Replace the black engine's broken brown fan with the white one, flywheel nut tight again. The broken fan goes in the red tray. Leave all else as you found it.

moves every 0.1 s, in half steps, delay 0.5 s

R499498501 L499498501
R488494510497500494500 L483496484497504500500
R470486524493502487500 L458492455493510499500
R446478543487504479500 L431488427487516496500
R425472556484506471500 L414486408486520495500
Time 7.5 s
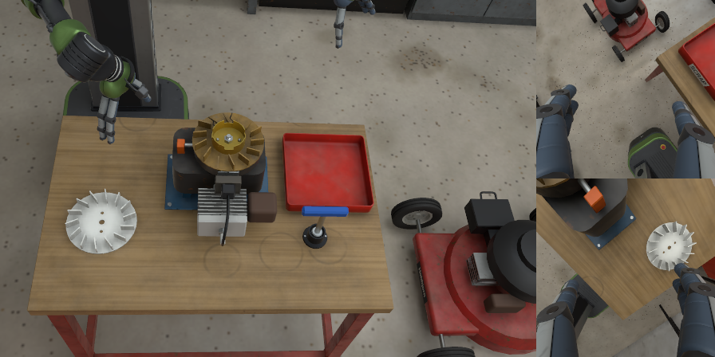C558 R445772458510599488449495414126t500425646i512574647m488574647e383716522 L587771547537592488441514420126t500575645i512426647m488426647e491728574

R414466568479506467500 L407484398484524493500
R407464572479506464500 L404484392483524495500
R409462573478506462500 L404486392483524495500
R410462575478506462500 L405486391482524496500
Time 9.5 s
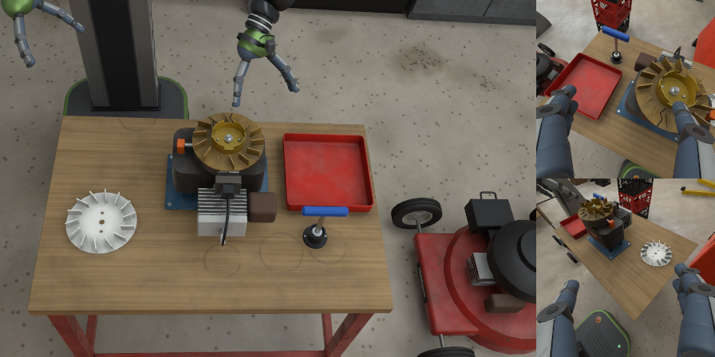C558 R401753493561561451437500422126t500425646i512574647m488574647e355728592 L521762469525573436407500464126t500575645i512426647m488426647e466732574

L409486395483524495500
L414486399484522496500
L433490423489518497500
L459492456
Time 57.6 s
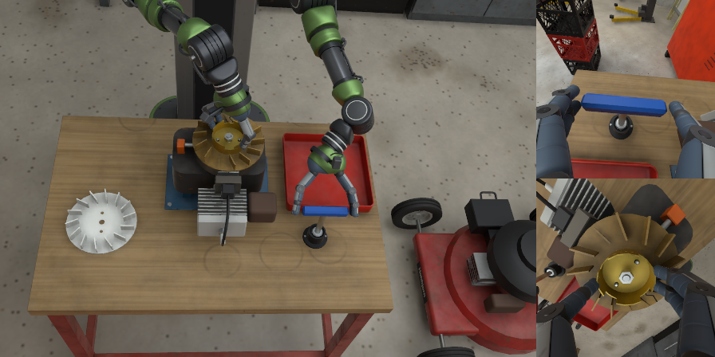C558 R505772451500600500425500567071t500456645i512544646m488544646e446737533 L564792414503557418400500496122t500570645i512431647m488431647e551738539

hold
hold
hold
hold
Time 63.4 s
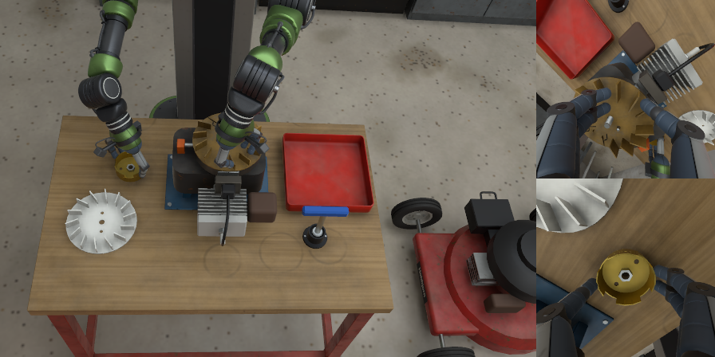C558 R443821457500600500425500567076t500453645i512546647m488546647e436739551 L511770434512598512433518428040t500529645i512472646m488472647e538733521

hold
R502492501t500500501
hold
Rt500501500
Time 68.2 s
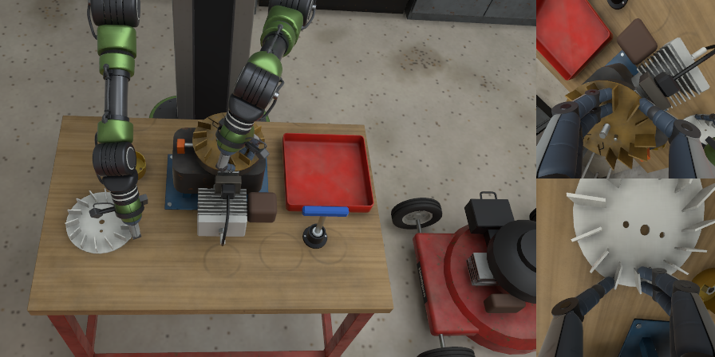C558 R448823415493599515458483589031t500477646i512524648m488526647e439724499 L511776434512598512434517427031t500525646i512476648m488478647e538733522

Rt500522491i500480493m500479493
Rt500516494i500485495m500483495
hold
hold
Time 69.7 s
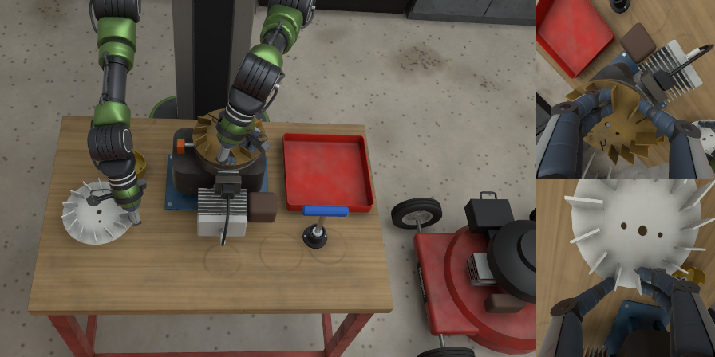C558 R448804418491599514449483584029t500478644i512523646m488525646e438730510 L512767435512598512434517427028t500523644i512477646m488479646e538733521

R573416569500450503500 L638542522
R580434573500450503500 L639546521
R584446571500450500500 L638550519
R587458573500450500500 L635554520502500501500
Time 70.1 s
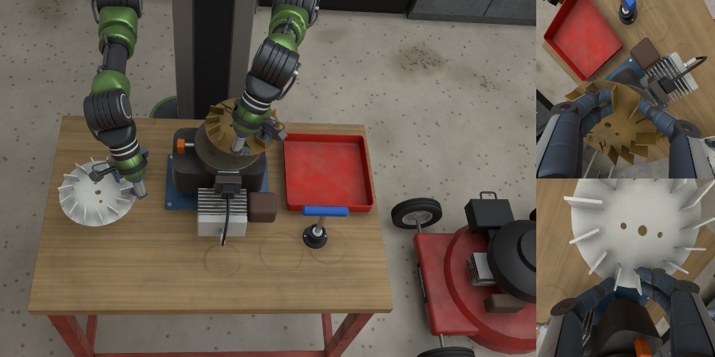C558 R452782423489599511433484573028t500478644i512523646m488524646e439733516 L523760436512598513434517427028t500523644i512477646m488479646e541733521

R587464573500450500500 L632560520
R589470575500450500500 L625570519
R589474575500452500500 L615584518i500523492m500521492
R587478573500452500500 L598602517
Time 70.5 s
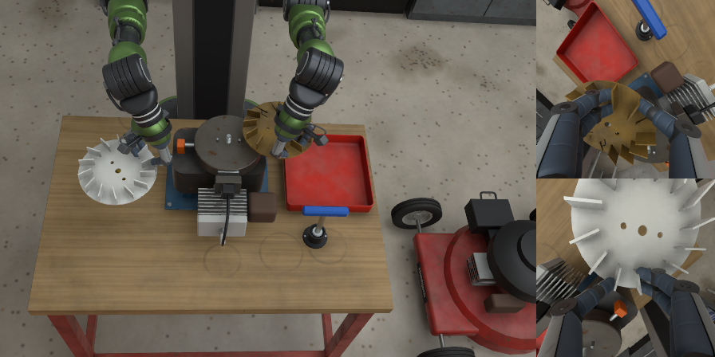C558 R464770434485599507416483551028t500478644i512522646m488524646e441734522 L546767439510599514434517427028t500523644i512477646m488479646e547735526

R586482572500452500500 L581614513502500501500
R584482571500450500500 L558626512
R584482568500450500500 L538626508
R582482567498450499500 L519610505
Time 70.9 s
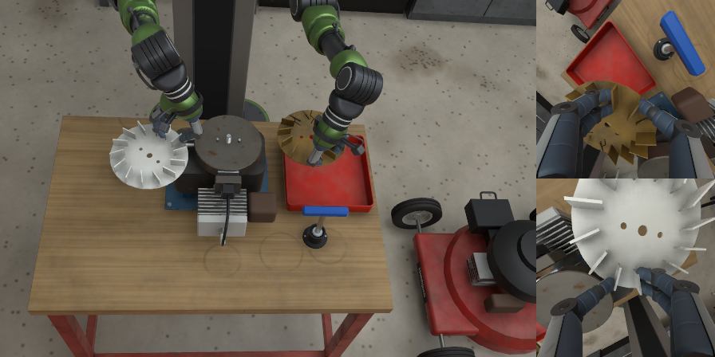C558 R480765447483599501404483523028t500478644i512522646m488524646e443736526 L569780442509599514433517427028t500523644i512477646m488479646e552735529

R579484564498452499500 L507582504
R573494559498454499500 L500546503
R563510553500456500500
R540526536500466500500t500524490 L499504502
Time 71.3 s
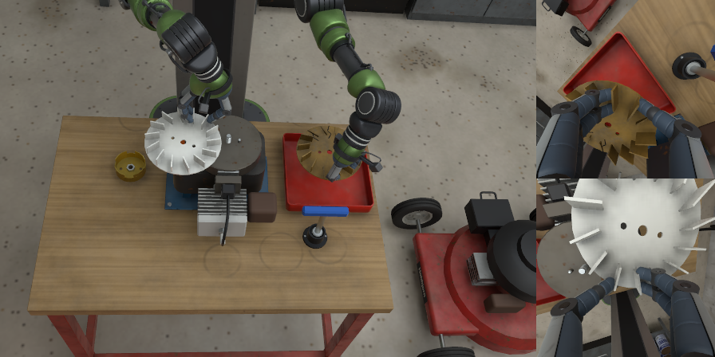C558 R492762457483598497401483499028t500478644i512522646m488524646e446736529 L578798443508598515433517428028t500523644i512477646m488479646e555735528

R520536522500476500500
R505534509
R499526504
R497514503
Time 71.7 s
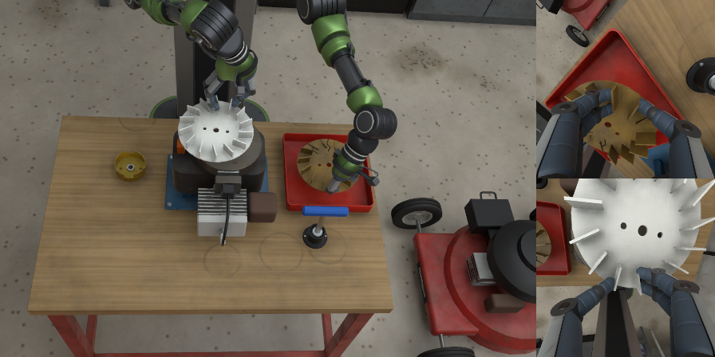C558 R505761466485598492405483473028t500478644i512522646m488524646e449736531 L579809443509598515433517427028t500523644i512477646m488479646e556735527

R497508503
hold
L497498503
hold
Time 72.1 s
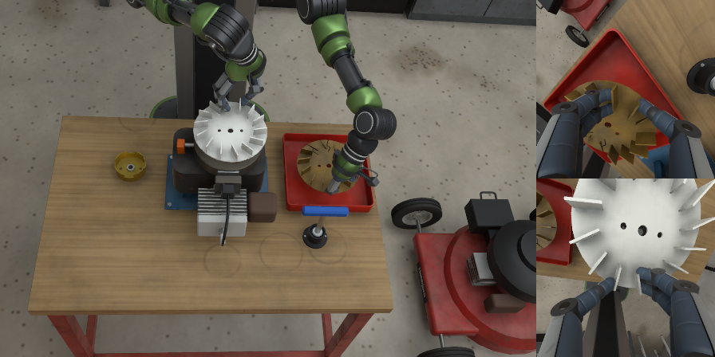C558 R508767469485598490409483464028t500478644i512522646m488524646e449736532 L579809443509598515433517427028t500523644i512477646m488479646e556735527

hold
hold
hold
R496498502 L496496502
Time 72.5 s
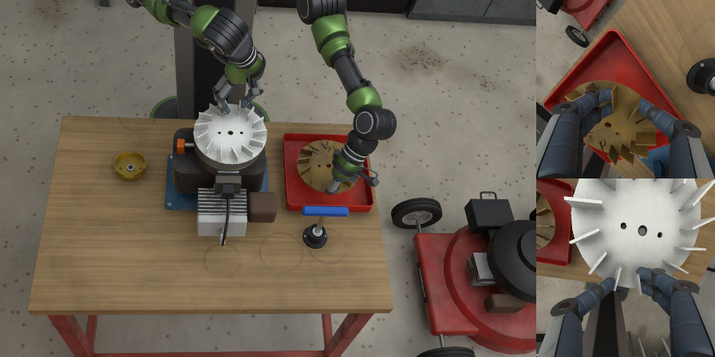C558 R508768469485598490408483464028t500478644i512522646m488524646e448736533 L579809443509598515433517427028t500523644i512477646m488479646e556735527

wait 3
L499498502
R497500503 L499504502
R497500503497502500500 L499508502
R499502502497504500500 L499510502
L499512502
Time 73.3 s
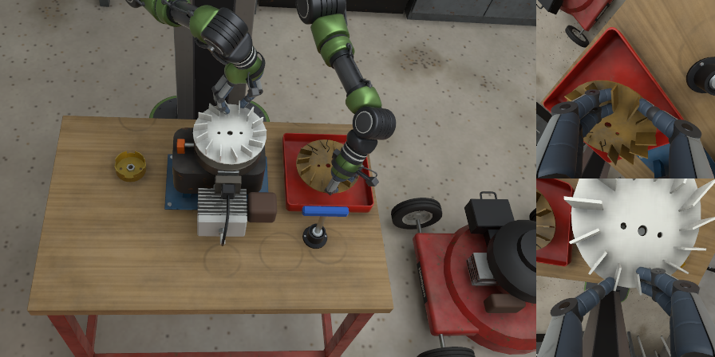C558 R507768469485598490408483464028t500478644i512522646m488524646e448736533 L579809443509598515433517427028t500523644i512477646m488479646e555735527

R497502500500504500500 L499512502503500500500
R497502500500504500500 L499514502
R497502500 L497512500
R499502502 L497512500
L499512502t500475490m500521491
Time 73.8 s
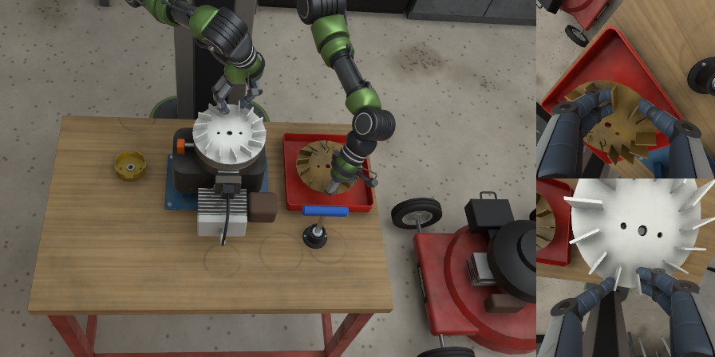C558 R507768469485598490408482465028t500478644i512522646m488524646e448736533 L579811443509598515433517427028t500523644i512477646m488479646e556735527

R497502503 L499512502
R497502503 L499512502
L499512502
R499502502 L499512502
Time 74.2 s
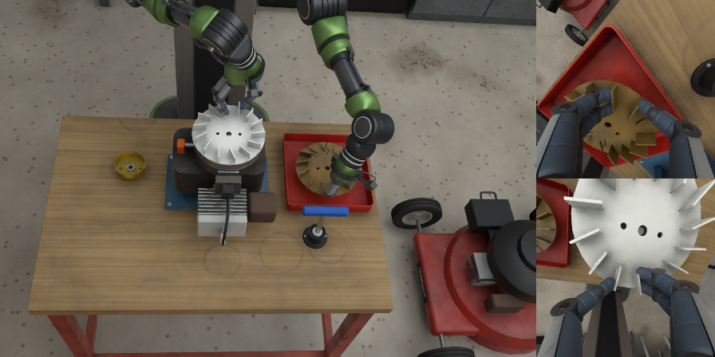C558 R507769468485598490407483467028t500478644i512522646m488524646e448736533 L579813443509598516433518428028t500523644i512477646m488479646e556734526

R499504502 L497512503502500501500
L497514503
R499504502 L499512502
L499514502
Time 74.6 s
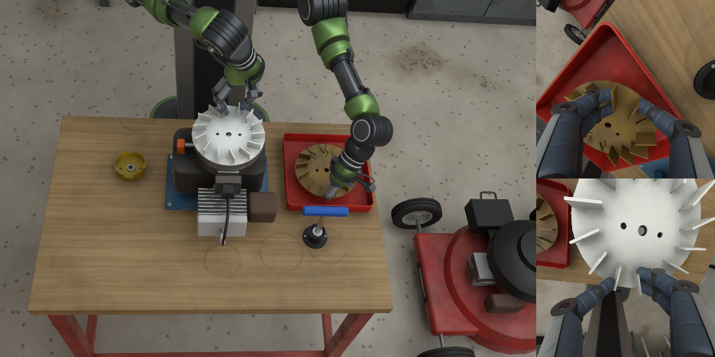C558 R507770469485598490407482467028t500478644i512522646m488524646e448737533 L579816443509598516433518428028t500523644i512477646m488479646e556734525

R497502503 L499512502
R497502503 L499512502
R497506503 L499512502
R499508502 L499512502
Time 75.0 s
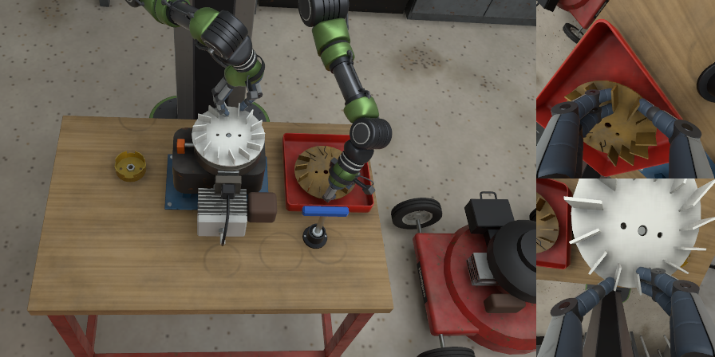C558 R507770469485598491407482467028t500478644i512522646m488524646e448737533 L579818443508598517433518428028t500523644i512477646m488479646e557734524

R499510502 L499510502
R499508502 L499506502
R497508503
R497508503
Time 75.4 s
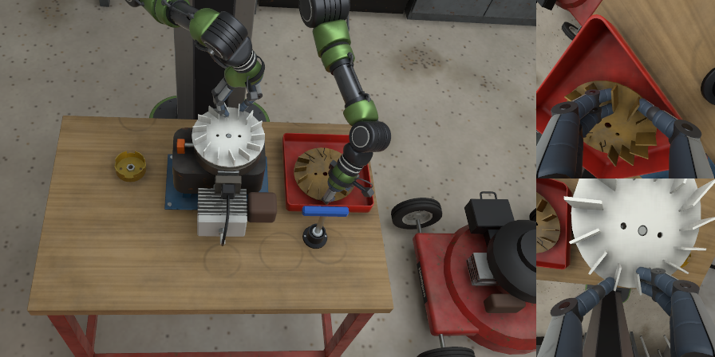C558 R507771469485598490407482467028t500478644i512522646m488524646e448737534 L579821443508598517433518428028t500523644i512477646m488479646e557733523

R497508503
R497508500
R497510500t500523491m500477491
R499512502
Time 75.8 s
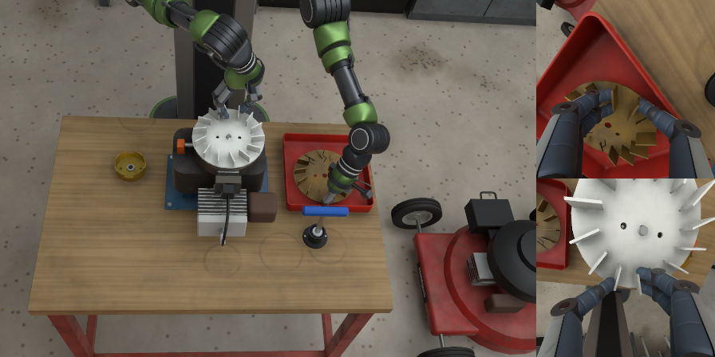C558 R507773469485598490407482467028t500478644i512522646m488524646e447737534 L579822443508598517433518428028t500523644i512477646m488479646e557733522

R497510503
R497506503
hold
hold
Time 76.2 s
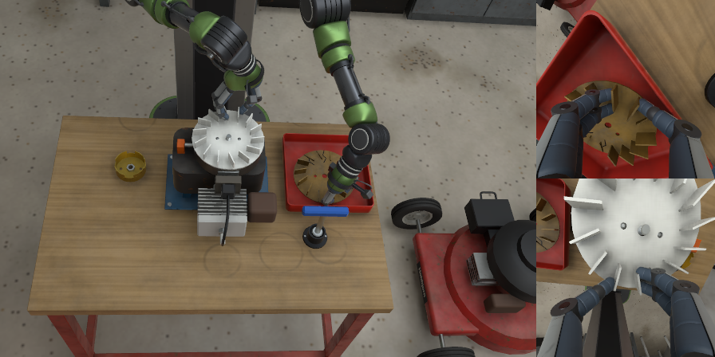C558 R507774469485598490407482467028t500478644i512522646m488524646e447737534 L579823443508598517433518428028t500523644i512477646m488479646e557733522

R499502502t500520493i500483494m500482494 L497500503t500480493i500519494m500518493
Rt500508498i500493498m500493498 Lt500492498i500507498m500507498
Rt500499500i500501500m500501500 Lt500501500i500499500m500499500
R499500502t500498500i500502500m500502500 L499498502t500502500i500498500m500498500
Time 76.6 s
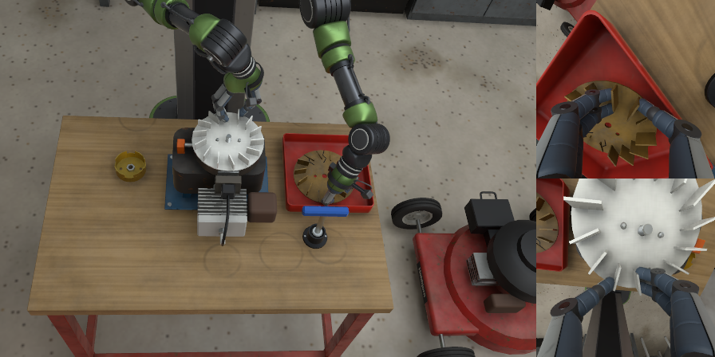C558 R507776469485598490407483467028t500478644i512522646m488524646e447737535 L579823443508598517433518428028t500523644i512477646m488479646e557733522

R499496502t500497500i500502500m500502500 L499496502t500503500i500497500m500497500
R499492502t500496500i500503500m500503500 L499490502t500504500i500497500m500497500
R499478502500502500500t500486501i500512500m500511500 L499476502498502499500t500513501i500489500m500487500
R496462502t500479501i500520500m500519500 L499458502494504498500t500522501i500482500m500480500
